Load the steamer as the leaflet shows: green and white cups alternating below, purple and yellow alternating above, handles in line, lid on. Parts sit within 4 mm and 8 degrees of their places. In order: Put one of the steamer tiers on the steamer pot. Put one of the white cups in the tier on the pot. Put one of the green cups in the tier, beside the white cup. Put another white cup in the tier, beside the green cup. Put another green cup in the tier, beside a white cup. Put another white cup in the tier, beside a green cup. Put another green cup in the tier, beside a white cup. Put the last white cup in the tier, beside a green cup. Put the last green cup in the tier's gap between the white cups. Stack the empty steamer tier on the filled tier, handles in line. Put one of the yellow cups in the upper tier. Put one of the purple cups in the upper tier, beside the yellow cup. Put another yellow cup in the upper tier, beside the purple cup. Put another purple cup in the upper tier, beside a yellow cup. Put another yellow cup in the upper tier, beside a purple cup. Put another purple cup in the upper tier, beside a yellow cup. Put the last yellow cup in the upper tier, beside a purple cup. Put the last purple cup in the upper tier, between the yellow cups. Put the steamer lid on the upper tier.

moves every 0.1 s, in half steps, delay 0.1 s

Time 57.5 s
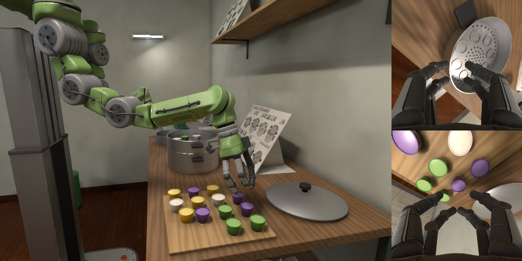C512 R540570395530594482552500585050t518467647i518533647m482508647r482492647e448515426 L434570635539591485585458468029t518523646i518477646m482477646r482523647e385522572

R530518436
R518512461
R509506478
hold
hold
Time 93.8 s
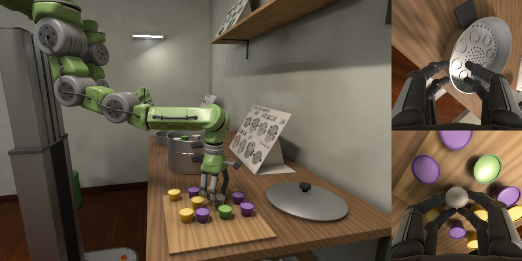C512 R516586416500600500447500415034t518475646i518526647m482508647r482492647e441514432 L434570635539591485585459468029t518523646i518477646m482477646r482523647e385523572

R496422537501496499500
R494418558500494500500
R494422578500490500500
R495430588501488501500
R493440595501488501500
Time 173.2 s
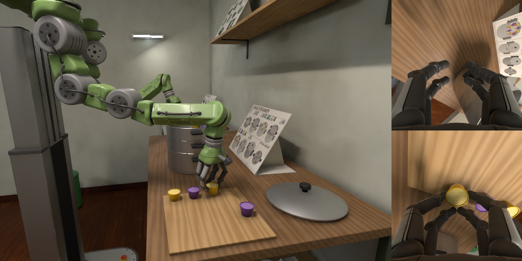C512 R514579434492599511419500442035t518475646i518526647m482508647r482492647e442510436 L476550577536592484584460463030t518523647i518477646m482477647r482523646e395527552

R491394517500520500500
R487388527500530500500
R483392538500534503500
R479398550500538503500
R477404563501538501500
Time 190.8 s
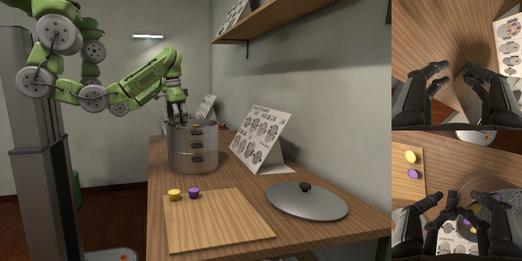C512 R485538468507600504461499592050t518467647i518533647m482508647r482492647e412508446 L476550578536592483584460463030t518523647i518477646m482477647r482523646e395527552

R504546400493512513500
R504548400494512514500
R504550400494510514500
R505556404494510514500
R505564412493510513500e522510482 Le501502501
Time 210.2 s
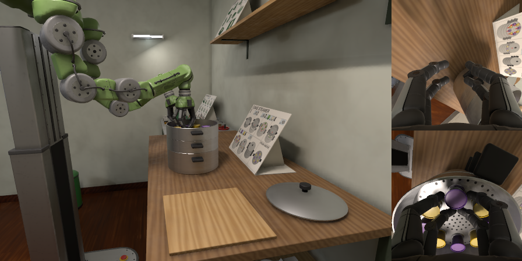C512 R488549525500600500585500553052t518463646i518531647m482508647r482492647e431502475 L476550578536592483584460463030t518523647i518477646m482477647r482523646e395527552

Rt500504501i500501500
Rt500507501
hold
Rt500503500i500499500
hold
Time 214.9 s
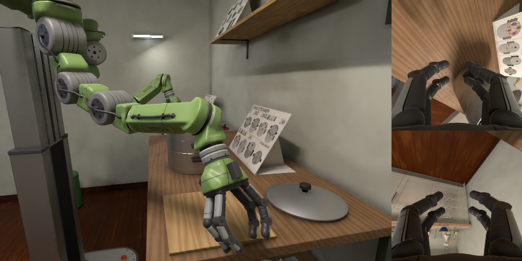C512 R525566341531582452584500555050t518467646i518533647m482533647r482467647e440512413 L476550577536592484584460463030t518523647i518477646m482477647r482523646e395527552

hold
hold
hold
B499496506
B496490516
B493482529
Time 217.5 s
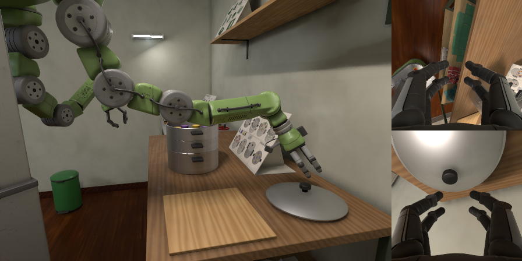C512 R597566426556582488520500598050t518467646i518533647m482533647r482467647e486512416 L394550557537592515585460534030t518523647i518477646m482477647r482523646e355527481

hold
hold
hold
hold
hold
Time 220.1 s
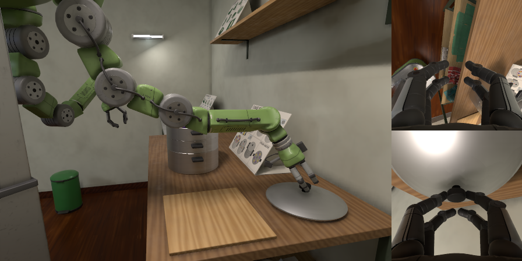C512 R596579423556582488521500598029t518477646i518522646m482505639r482495639e486515414 L394550557537592514585460534030t518523647i518477646m482477647r482523646e355527481

R496480498t500527488i500464482m500482491r500518491
R496458498t500527489i500463482
R494428503
R490406507500496500500
R480390514500492500500
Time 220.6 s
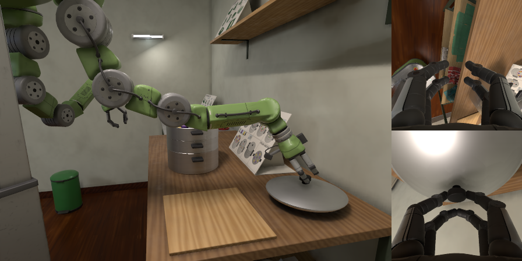C512 R595566424556582489520500598028t518478646i518523646m482505640r482495640e484514414 L395550557537592514585460534030t518523647i518477646m482477647r482523646e355527481

R474386519500490500500
R465390527500488500500t500525490i500463483m500483491r500517491
R457396536500488500500
R446406545500488500500
R439414552500486500500t500524490i500465484m500485492r500515492e471478513 Le501502501
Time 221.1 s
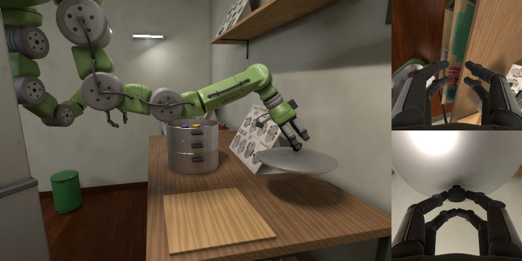C512 R586540432558582495509500600028t518478646i518523646m482505641r482495641e478510415 L394550557537592514585460534030t518523647i518477646m482477647r482523646e355527481

R432426559499486501500t500523491i500467485m500486493r500514493e467480515 Le500504503
R426436565499488501500t500522491i500468485m500487493r500513493e466484516 Le500504503
R422448569501488501500t500521492i500468486m500488494r500512494
R419454571501486501500i500469486
R416464571499486501500
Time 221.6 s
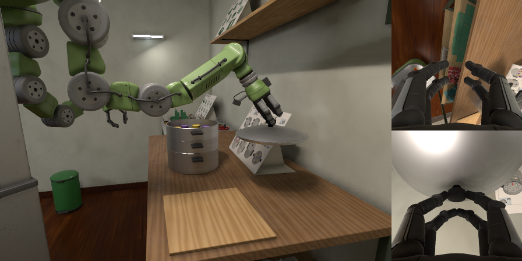C512 R569526447558582501499500600029t519478646i518523646m482505641r482495641e470507418 L394550557537592514585460534030t518523647i518477646m482477647r482523646e355527481

R415472573499486501500t500521492i500470487m500489494r500511494
R415478576500488500500t500520492
R415480576501488501500
R413482574501486501500
R413482574500486500500e466490513 Le501502501
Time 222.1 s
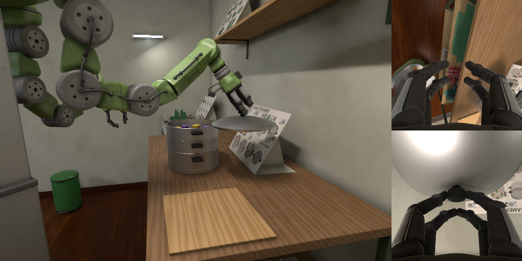C512 R546519469557582508485500599029t519478646i518523646m482505641r482494641e458508423 L394550557537592514585460534030t518523647i518477646m482477647r482523646e355527481

R413484574500486500500
R415486576500486503500
R415486576500486503500e481502526
R415486576501486501500
R413490574500486500500
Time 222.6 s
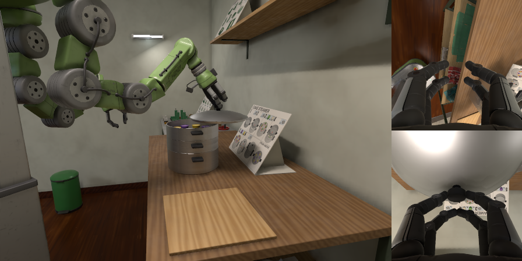C512 R524516489556582515474500596029t519478646i518523646m482505641r482494641e451507428 L394550557537592514585460534030t518523647i518477646m482477647r482523646e356528482

R415492573500488500500
R413498574501490501500
R418504570501492501500
R429514559
R449522543
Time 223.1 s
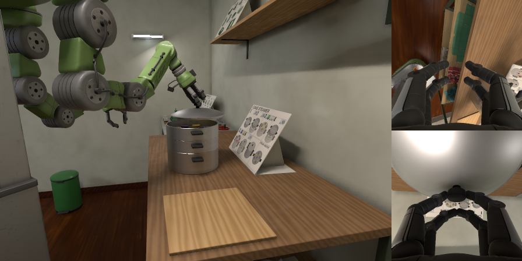C512 R503517509554582519466501594029t519478646i518523646m482505641r482494641e445506435 L394550557537592514585460534030t518523647i518477646m482477647r482523646e356528482

R473522523
R488518508
hold
R499500496
hold
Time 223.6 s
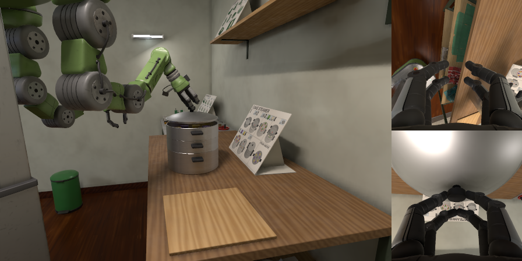C512 R499521512554582519466500594029t519478646i518523646m482505641r482494641e444508436 L394550557537592514585460534030t518523647i518477646m482477647r482523646e356528482

hold
R500512494
R503524492
R502526493
R500516494
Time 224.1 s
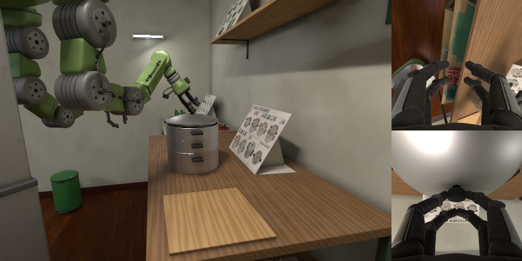C512 R500525512554582519466500594029t519478646i518523646m482505641r482494641e443510435 L394550557537592514585460534030t518523647i518477646m482477647r482523646e356528482

R499512496
R497508497
hold
hold
R500498497499500501500
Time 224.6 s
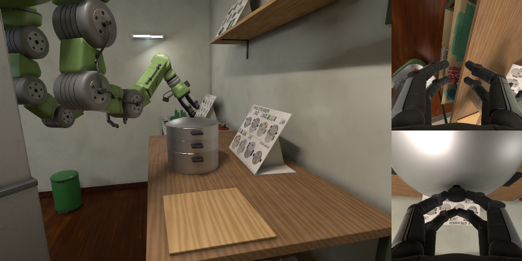C512 R499527511554582519466500594029t519478646i518523646m482505641r482494641e443511434 L394550557537592514585460534030t518523647i518477646m482477647r482523646e356528482

hold
Ri501470487m500489495r500511495
Ri501470487
Ri501470487
Ri501470487
Ri501470487
R500498497i502470487
Ri502470487
Ri502470487
Ri502471487
R500500497t500510497i501484495m500495498r500505498
Rt500499500i500499500m500499500r500501500
Ri500501500m500501500r500499500
Rt500499500i500501500m500501500r500499500
Rt500499500i500501500m500502500r500498500
Rt500498500i500502500m500502500r500498500
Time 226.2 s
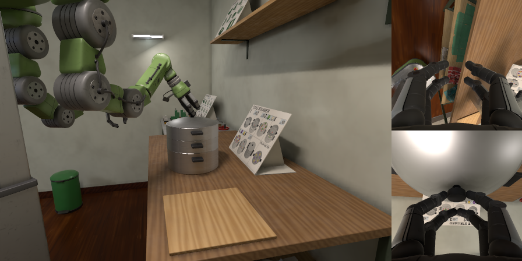C512 R500528511554582519466501594034t519475647i518525647m482508642r482492642e443511434 L394550557537592514585460534030t518523647i518477646m482477647r482523646e356528482

Rt500491500i500508500m500516503r500484503
Rt500490500i500511500m500521504r500479504
Rt500494499i500507499m500520503r500481503
Rt500499500i500502500m500512502r500488502
Ri500499500m500506501r500494501
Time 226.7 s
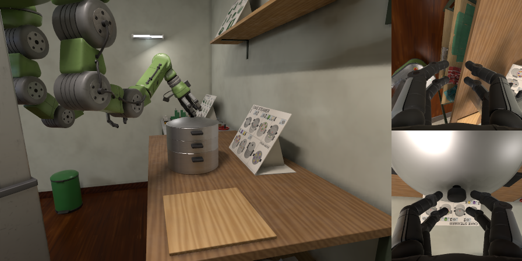C512 R500528511554582519466501594052t519466646i518534647m482529646r482471646e443511434 L394550557537592514585460534030t518523647i518477646m482477647r482523646e356528482

Rr500496500
R504488499m500502500r500498500
R510468502
R522444509
R541426517
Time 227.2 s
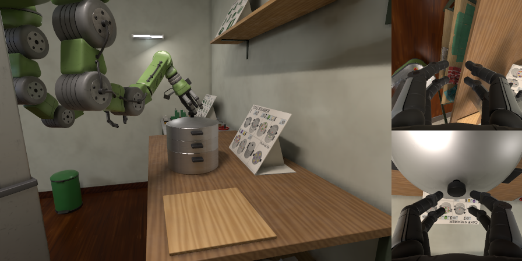C512 R502522512554582519466501594050t519467647i518533647m482533647r482467646e445508437 L394550557537592514585460534030t518523647i518477646m482477647r482523646e356528482

R555418523
R560416526
R557422526
R548436521
R532456514
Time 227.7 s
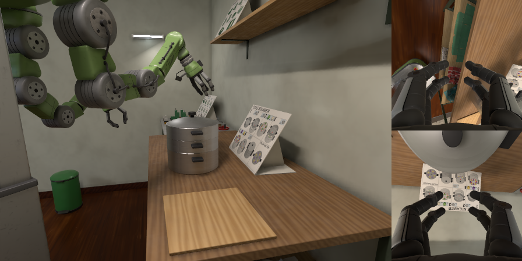C512 R516502519553583518466501594050t519467647i518533647m482533647r482467646e455493450 L394550558537592514585460534030t518523647i518477646m482477647r482523646e356528482

R518474505
R508486500
Re502492496 Le499490499
hold
hold
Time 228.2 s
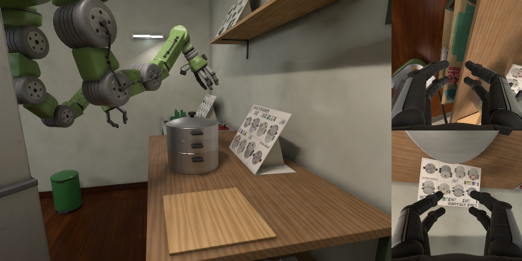C512 R519499520554582519466501594050t519467647i518533647m482533647r482467646e457490451 L394550557537592514585460534030t518523647i518477646m482477647r482523646e355527481

hold
hold
hold
hold
hold
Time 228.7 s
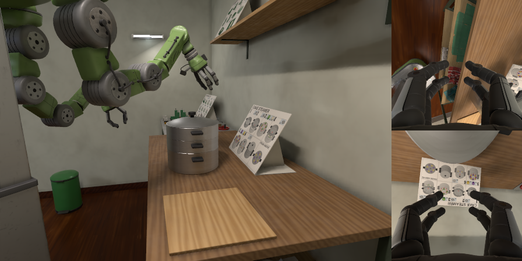C512 R519499520554582519466501594050t519467647i518533647m482533647r482467646e457490451 L394550557537592514585460534030t518523647i518477646m482477647r482523646e355527481

hold
hold
hold
hold
hold
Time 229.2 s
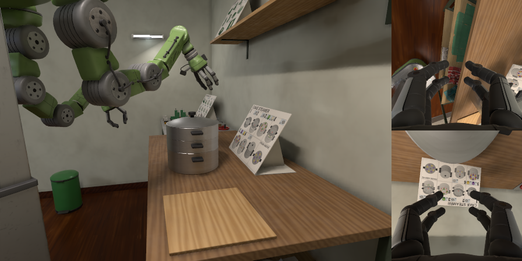C512 R519499520554582519466501594050t519467647i518533647m482533647r482467646e457490451 L394550557537592514585460534030t518523647i518477646m482477647r482523646e355527481

done
